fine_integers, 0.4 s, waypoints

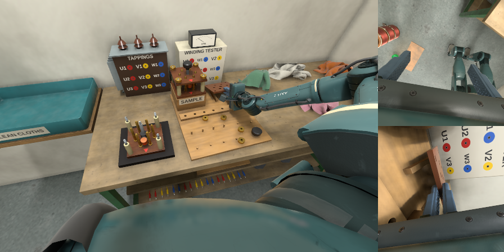R 558 -512 70, 92 -23 -32, 31 -8 95, 8. L 332 365 313, 0 0 -100, 0 -100 0, 110. Base. Head -30 48. Camera 98 -39 513, 58 -34 -74, -50 -87 0
55826,-51187,6983,15778,12335,8809,776,33201,36536,31272,31413,23,18,11000,0,0,0,-5220,8316

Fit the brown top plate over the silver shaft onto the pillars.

55536,-50272,21339,15764,12347,8770,27,33204,36533,31275,31408,22,21,11000,-14,-9,-1,-5216,8316
